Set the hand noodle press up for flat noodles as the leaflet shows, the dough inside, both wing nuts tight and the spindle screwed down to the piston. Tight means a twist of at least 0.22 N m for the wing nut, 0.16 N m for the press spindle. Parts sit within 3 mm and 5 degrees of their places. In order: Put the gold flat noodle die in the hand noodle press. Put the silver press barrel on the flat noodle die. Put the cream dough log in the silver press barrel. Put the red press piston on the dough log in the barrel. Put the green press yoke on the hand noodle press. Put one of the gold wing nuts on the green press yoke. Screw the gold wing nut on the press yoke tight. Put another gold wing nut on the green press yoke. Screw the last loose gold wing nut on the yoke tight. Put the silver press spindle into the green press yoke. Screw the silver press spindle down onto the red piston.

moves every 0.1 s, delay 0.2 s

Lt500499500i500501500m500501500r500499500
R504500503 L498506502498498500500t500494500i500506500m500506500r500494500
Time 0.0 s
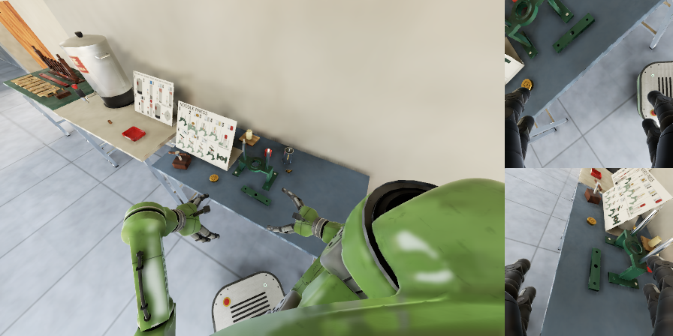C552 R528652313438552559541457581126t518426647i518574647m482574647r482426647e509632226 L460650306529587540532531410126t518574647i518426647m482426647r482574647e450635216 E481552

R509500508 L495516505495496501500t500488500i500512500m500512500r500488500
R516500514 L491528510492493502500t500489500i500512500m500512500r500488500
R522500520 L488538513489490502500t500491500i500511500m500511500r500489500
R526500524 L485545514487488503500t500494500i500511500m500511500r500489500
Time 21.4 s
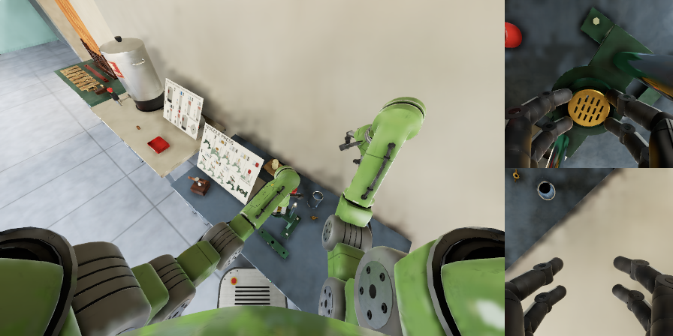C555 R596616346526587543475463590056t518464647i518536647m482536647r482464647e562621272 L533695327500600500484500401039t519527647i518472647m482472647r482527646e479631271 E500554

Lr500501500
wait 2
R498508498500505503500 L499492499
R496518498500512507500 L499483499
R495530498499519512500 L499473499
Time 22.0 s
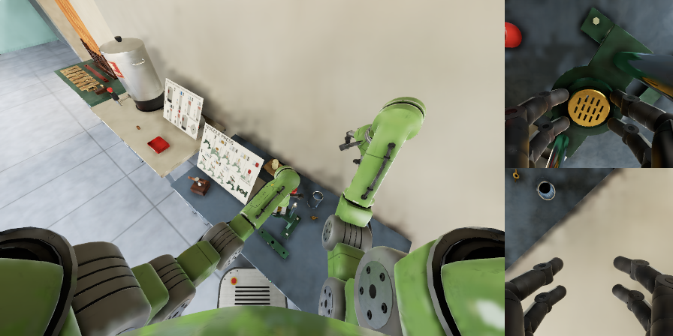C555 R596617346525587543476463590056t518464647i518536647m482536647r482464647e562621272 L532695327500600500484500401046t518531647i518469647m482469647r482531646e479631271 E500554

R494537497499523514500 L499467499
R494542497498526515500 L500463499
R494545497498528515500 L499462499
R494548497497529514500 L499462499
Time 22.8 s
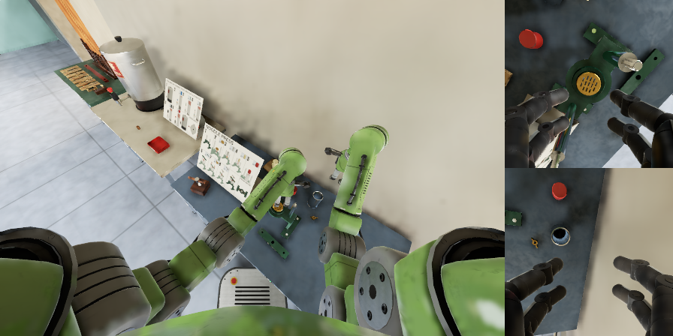C555 R592650344514596523552473581056t518464647i518536647m482536647r482464647e559627266 L533668327501600501484501401046t518531647i518469647m482469646r482531646e480622271 E500554

R493546498495530509500 L474475498505492500500
R493543498495530508500 L462482498508489499500
R493540499495530507500e501503503 L456489499510486498500t500499500i500501500m500501500r500499500e470505474
R493538498494527506500 L456499502511484497500t500496499i500506499m500506499r500494499e470512474
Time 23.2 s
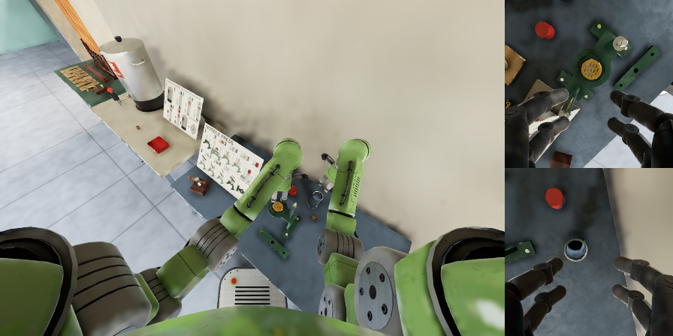C555 R589671343507599511584488553056t518464647i518536647m482536647r482464647e559629266 L525656327501600506492506401046t518531647i518469647m482469646r482531646e476618269 E500554

R495534499495523505500 L461509507511484496500t500499500i500501500m500501500r500499500
R497528499497516503500e502495506 L468521512511484496500
R498520501498510501500 L473528517511485495500
R499511499 L475532518512485495500
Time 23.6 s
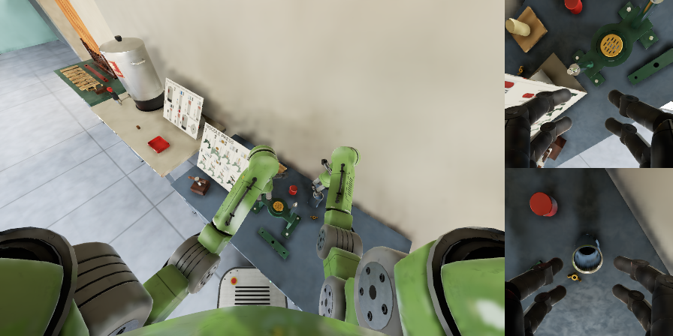C555 R587686342501600501598499519056t518464647i518536647m482536647r482464647e560630269 L509657330504597522515521403041t518529646i518472646m482472646r482528646e465622259 E500554

L475534518512485494500
R499498499501500500500 L476533518512485493500
L475533518512486492500
L472532518512486491500e487518481
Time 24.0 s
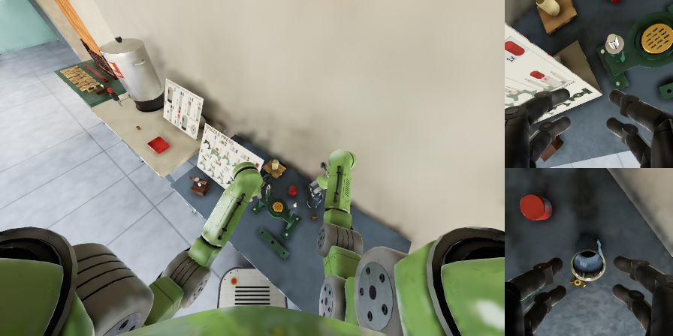C555 R587692342500600499599500514056t518464647i518536647m482536647r482464647e560630270 L499671338505593538537533413043t518530647i518471646m482471646r482529646e457632252 E500554

Re500499500 L469530519513486491500
L465526520512486491500
L461522521512487490500
L458521521512487489500
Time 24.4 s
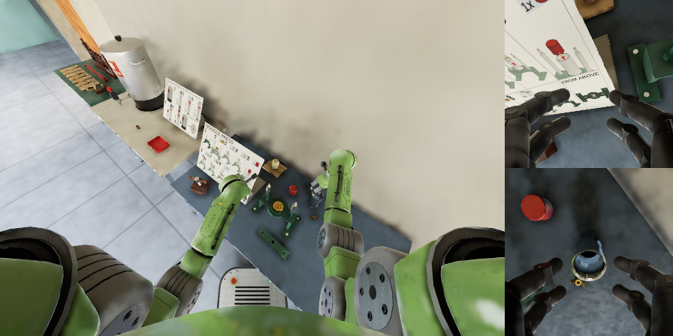C555 R587690342500600500599500514056t518464647i518536647m482536647r482464647e560629270 L488682347507585553558540429043t518530647i518471646m482471646r482530646e452638245 E500554

L459519520511488489500
L465515517510490491500
L474512513508493494500
L486507506505496497500
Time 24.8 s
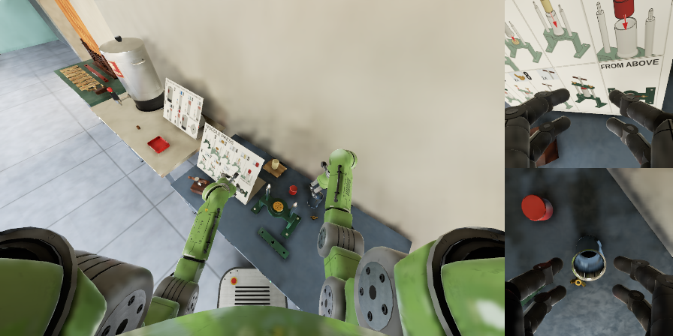C555 R587690343500600500599500514056t518464647i518536647m482536647r482464647e560628270 L472690356509575566575538446043t518530647i518470646m482471646r482530646e450641240 E500554

hold
L499500499
L499500499500500500500
hold
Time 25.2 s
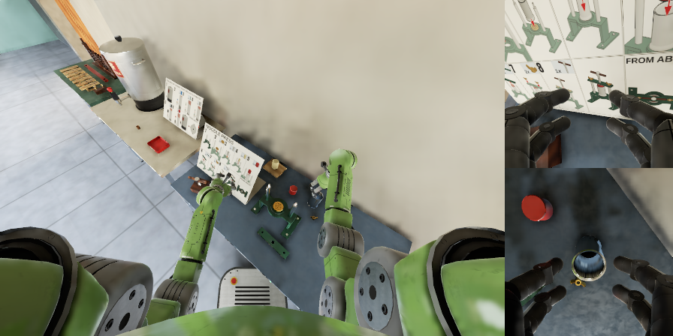C555 R587690342500600500599500514056t518464647i518536647m482536647r482464647e560628270 L467692359509571570579538452043t518530647i518471646m482471646r482530646e450642239 E500554

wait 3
L500499499
R499499498
hold
hold
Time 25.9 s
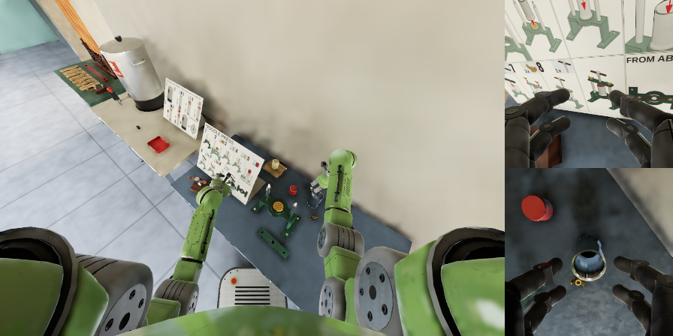C555 R587690343500600500599500514056t518464647i518536647m482536647r482464647e560628270 L467693359509571570579538452043t518530647i518471646m482471646r482530646e450642239 E500554

R500499499
hold
R500503499
R500510499
R501516499
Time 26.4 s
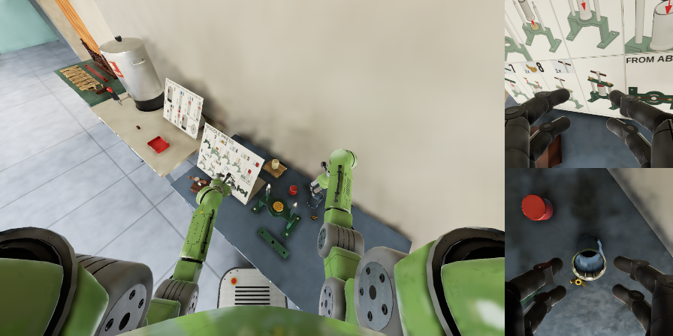C555 R587690342500600500599500514056t518464647i518536647m482536647r482464647e560628270 L467693359509571570579538452043t518530647i518471646m482471646r482530646e450642239 E500554

R502520500501500500500
R501520499t500506500i500494500m500494500r500506500
R500516499t500512500i500489500m500489500r500511500
R500508499t500512500i500488500m500488500r500512500
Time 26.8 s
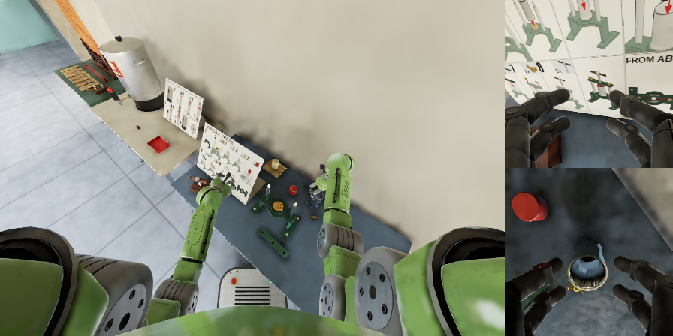C555 R587698342500600500599500514056t518464647i518536647m482536647r482464647e561630270 L467692359509571570579538452043t518530647i518471646m482471646r482530646e450642239 E500554

Rt500504499i500494499m500494499r500506499
Rt500513495i500481493m500481493r500520493
R500500499t500523490i500467485m500466485r500535485
Rt500528487i500462481m500461480r500540480
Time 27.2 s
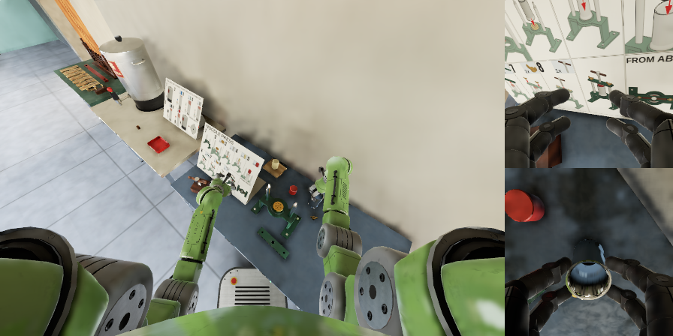C555 R587701342500600500599500514037t519474647i518526646m482527647r482473647e561631270 L467692359509571570579538452043t518530647i518471646m482471646r482530646e450642239 E500554

hold
Rt499526489m500463482
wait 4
R499498499
hold
hold
R499490499
R497481499500499500500
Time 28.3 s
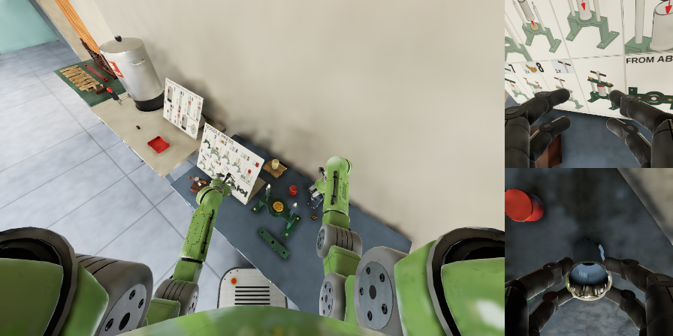C555 R587701342500600500599500514031t519477645i518524645m482524645r482475645e561631270 L467692359509571570579538452043t518530647i518471646m482471646r482530646e450642239 E500554

R490470498500496500500
R481463495500493500500
R472457494500490500500
R465456493500488500500
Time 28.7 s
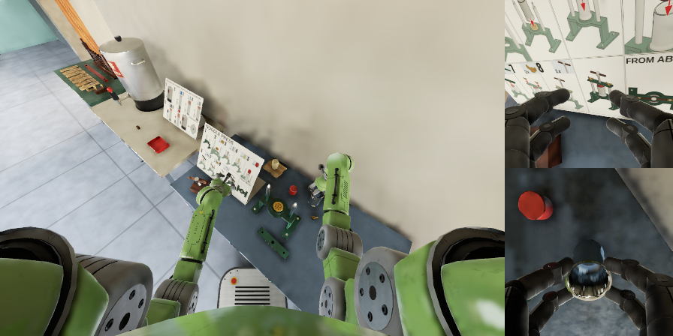C555 R585693342500600500599500517031t519477645i518524645m482524645r482475645e560630269 L467693359509571570579538452043t518530647i518471646m482471646r482530646e450642238 E500554

R460458492499487500500
R457461491499486501500e488489493
R453468489499485501500
R450475488499485501500
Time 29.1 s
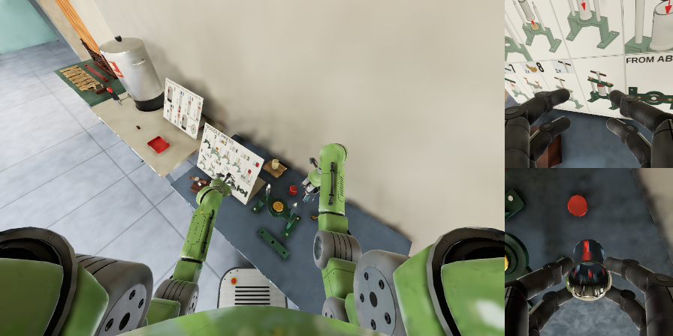C555 R571676339501600501594499533031t519477645i518524645m482524645r482475645e555625265 L467692359509571570579538452043t518530647i518471646m482471646r482530646e450642239 E500554

R447482486499485500500
R446485483499484500500
R448490477499484501500
R452493472499485501500e494499481
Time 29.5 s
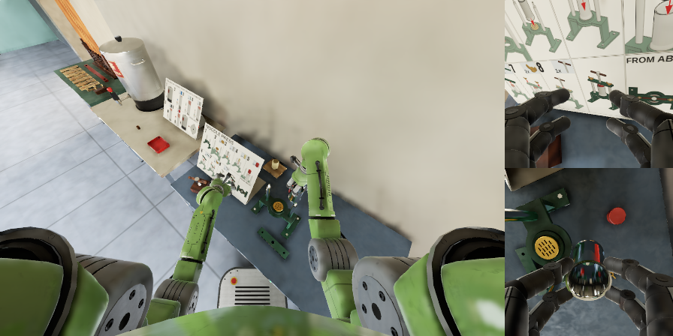C555 R550668335501600501585499553031t519477645i518524645m482524645r482475645e550622260 L467693359509571570579538452043t518530647i518471646m482471646r482530646e450642239 E500554

R457498466499486501500e496503477
R463501465499487501500
R475504474499489501500
R489505489500492501500
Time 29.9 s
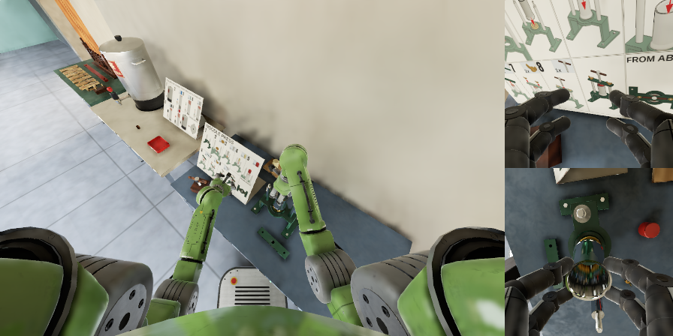C555 R531665324501600500572499569031t519477645i518524645m482524645r482475645e547621252 L467692359509571570579538452043t518530647i518471646m482471646r482530646e451642239 E500554

R504506506
R514506517499498500500
R516505519499499500500
R513503515i501463482m501462482r501539481
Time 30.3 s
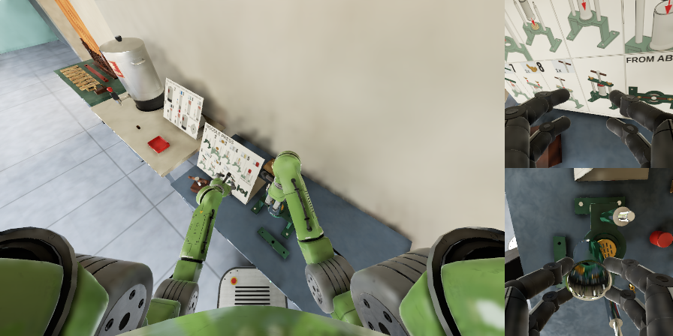C555 R528668322500600500565500576031t519477645i518524645m482524645r482475645e547623248 L467692359509571570579538452043t518530647i518471646m482471646r482530646e451642239 E500554

R507500507i501463482m501462482r501539481
Ri501463482m501462482r501539481
Rt499525490i501463482m501462482r501539481
Ri501463482m501462482r501539481
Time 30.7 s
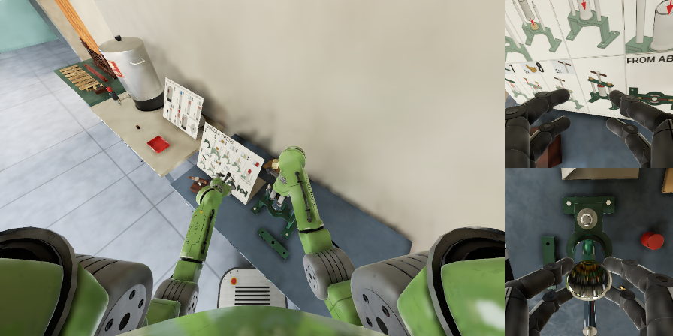C555 R533670327500600499565501576031t519477645i518524645m482524645r482475645e547624253 L467692359509571570579538451043t518530647i518471646m482471646r482530646e450642238 E500554

Ri501463481m501462481r501539480
Ri501463481m501462481r501539480
R500499500t499525489i501463481m501462481r501539480
R501500499i501463481m501462481r501539480
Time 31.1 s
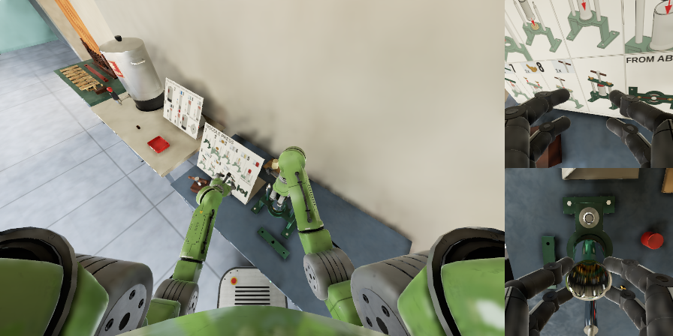C555 R533670327500600500565500576031t519477645i518524645m482524645r482475645e547624253 L467692359509571570579538452043t518530647i518471646m482471646r482530646e450642239 E500554

Ri501463481m501462481r501539480
Ri501463481m501462481r501539480
Ri502463481m502462481r502539480
Ri502463481m502462481r502539480
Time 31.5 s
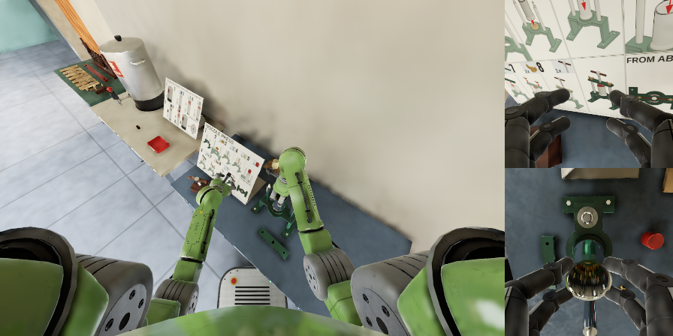C555 R533670327500600500565500576031t519477645i518524645m482524645r482475645e547624253 L467692359509571570579538452043t518530647i518471646m482471646r482530646e450642239 E500554

R499499499i502463481m502462481r502539480
R499500500i502463482m502462481r502539480
R499502500501500500500i502463482m502462481r502539480
R499503500i502463481m502462481r502539480
R499504499i502463481m502462481r502539480
R499504498i502463481m502462481r502539480
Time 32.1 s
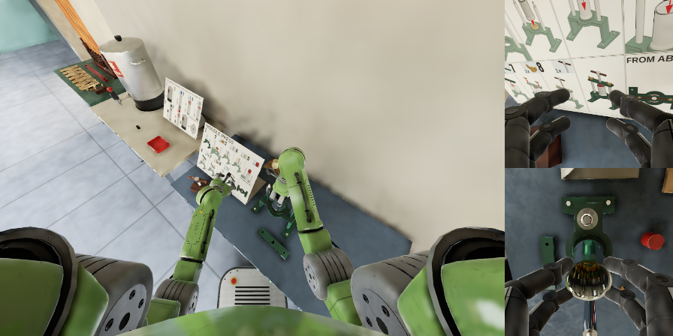C555 R533671327500600500565500576031t519477645i518524645m482524645r482475645e547624253 L467692359509571570579538452043t518530647i518471646m482471646r482530646e450642239 E500554

R499503499i502463482m502462481r502539480
R500503499i502463481m502462481r502539480
R500502499i502463482m502462482r502539481
Ri502463481m502462481r502539480
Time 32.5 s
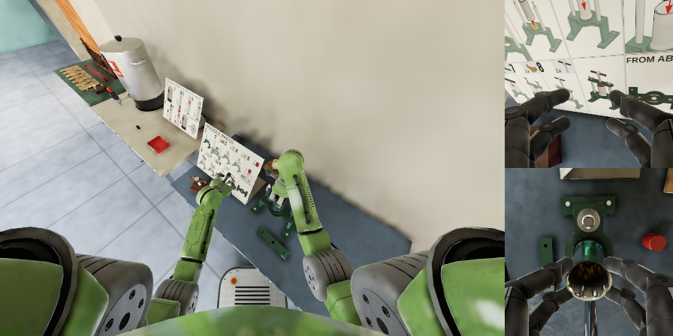C555 R532673327500600500565500576031t519477645i518524645m482524645r482475645e547625253 L467692359509571570579538452043t518530647i518471646m482471646r482530646e450642239 E500554

Ri502463481m502462481r502539480
Ri502463481m502462481r502539480
Ri502463482m502462482r502539481
R499500499t499513496i501480493m501479493r501521493
Rt500499500i500499500m500499500r500501500
Ri500501500m500501500r500499500
Rt500499500i500501500m500501500r500499500
Rt500499500i500501500m500501500r500499500
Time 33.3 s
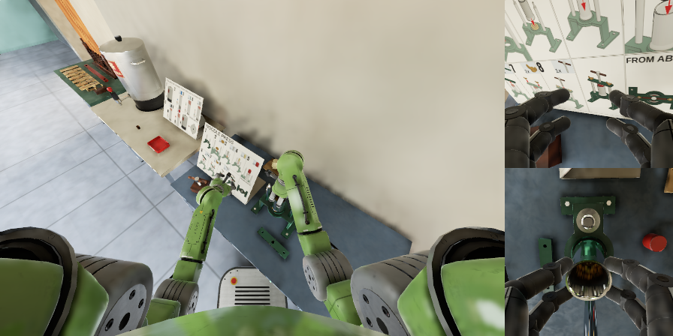C555 R532674327500600500565500576034t519475646i518525646m482526646r482474646e547626253 L467692359509571570579538452043t518530647i518471646m482471646r482530646e450642239 E500554

Rt500498500i500502500m500501500r500498500
R500500499t500494500i500505500m500504500r500495500
Rt499494501i500506501m500505501r500494501
Rm500506501r500496501
Rm500503501
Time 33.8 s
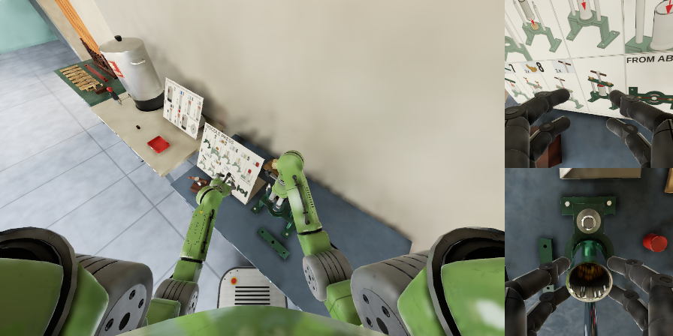C555 R532674327500600500565500576043t519471646i518530646m482530646r482470646e547626253 L467692359509571570579538452043t518530647i518471646m482471646r482530646e450642239 E500554

Rt500499500m500501500
Rm500499500
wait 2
R500492499 L496491503500500502500
R500483499 L491482508500499504500
R500473499 L485471513499498506500
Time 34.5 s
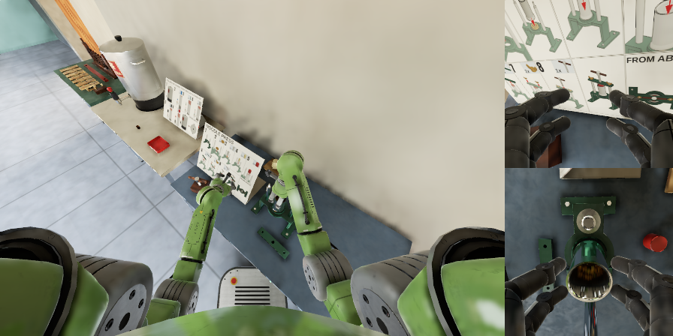C555 R532674327500600500565500576050t519467646i518533647m482533647r482466647e547626253 L467692359509571570579538451043t518530647i518471646m482471646r482530646e450642239 E500554

R500468501501501500500 L481466515499498508500
R500466507504503500500 L478460518499498510500
R499468513508505501500 L476459519498497510500
R498472521513507502500 L476458520498497510500
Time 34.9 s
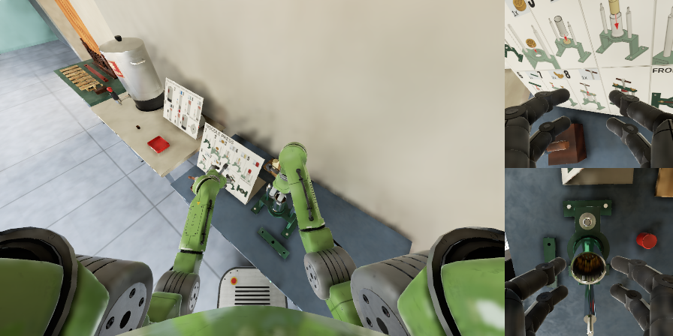C555 R532663328500600502566499576050t519467646i518533647m482533647r482466647e547621254 L460680365501572570576545453043t518530647i518471646m482471646r482530646e451640244 E500554

R498475528517509502500 L477459519498497510500
R499481530519510503500 L477459519498498511500
R500487529520511504500 L477458519498498510500
R503497525520511505500 L477458519498497510500
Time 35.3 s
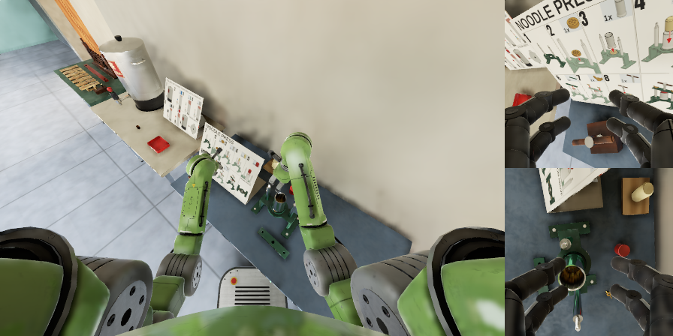C555 R532652338499598521574486566050t519467646i518533647m482533647r482466647e546620255 L450664373488573568571554454043t518530647i518471646m482471646r482530646e452637255 E500554

R505505522520510506500 L477458518498497510500
R507511519520510507500 L478460518498497510500
R509514519519510507500 L479463516497498509500
R509515519517510507500 L483468514498498508500
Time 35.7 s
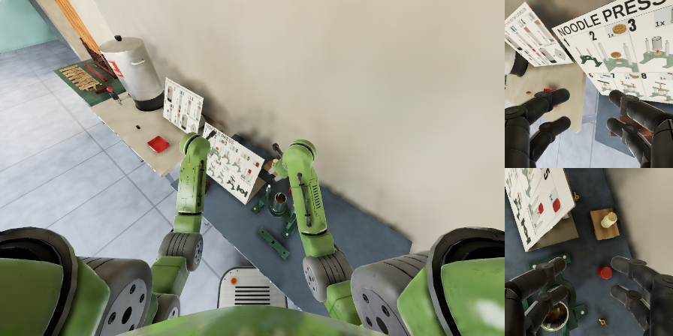C555 R533651350497588547584477549050t519467646i518533647m482533647r482466647e547626252 L440647382476572565564562455043t518530647i518471646m482471646r482530646e452631267 E500554

R509515519515509507500 L487476510498498506500
R509515519512509507500 L493487505
R509515520509509507500
R508516521505509507500
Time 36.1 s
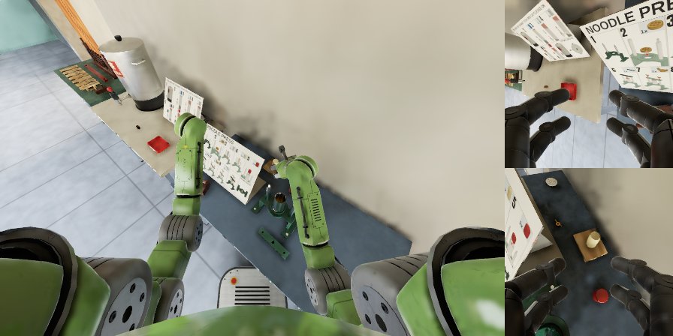C555 R537657358497576565592476532050t519467646i518533647m482533647r482466647e549633245 L433635387467571562559567454043t518530647i518471646m482471646r482530646e452624278 E500554

R507518523503509506500
R503523527501508506500
R500528531500508507500
R498531535500508507500
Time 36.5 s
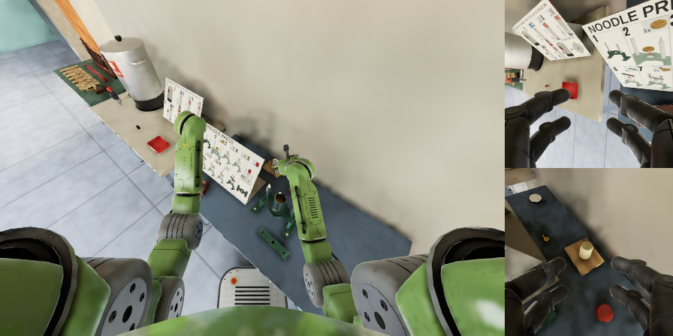C555 R540664368499571570597483519050t519467646i518533647m482533647r482466647e549636248 L433635387467571562558567454043t518530647i518471646m482471646r482530646e452624279 E500554

R498533537500508506500
R497535537500508506500
R496535535500508506500
R497533531500507506500
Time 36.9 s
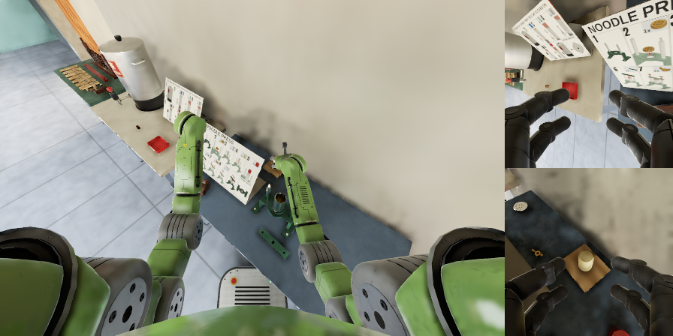C555 R539677383500572570599493508050t519467646i518533647m482533647r482466647e547636261 L433635387467571562558567454043t518530647i518471646m482471646r482530646e452624279 E500554

R497531526500505504500
R499526518500503502500
R499520510500501501500
R500511503
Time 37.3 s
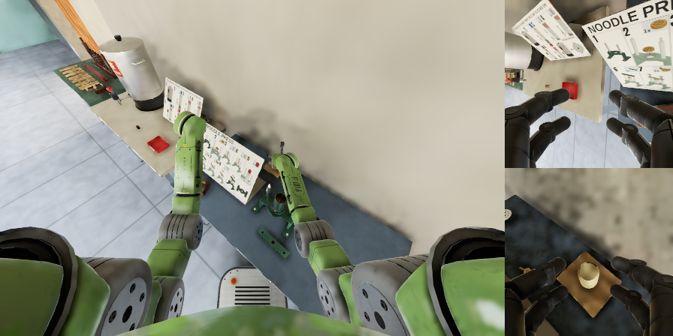C555 R538690396501572569600499499050t519467646i518533647m482533647r482466647e546634275 L433635387467571562558567454043t518530647i518471646m482471646r482530646e452624278 E500554

hold
hold
hold
hold
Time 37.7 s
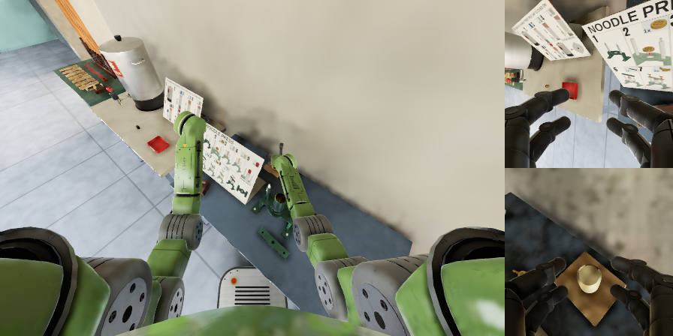C555 R538694398501572569600500499050t519467646i518533647m482533647r482466647e545634279 L433635387467571562558567454043t518530647i518471646m482471646r482530646e452624278 E500554

R500504502
R500508505
R500513508
R500515511
R500515511
